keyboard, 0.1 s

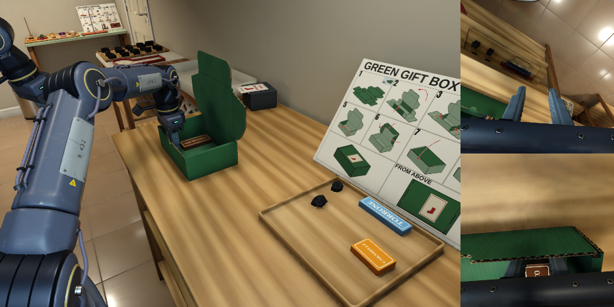R -206 462 830, 0 100 0, -49 0 87, 29. L -466 296 708, 14 97 22, -84 0 54, 34. Base. Camera 478, -3 52 86, 100 6 0

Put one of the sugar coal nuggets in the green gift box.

R> z11
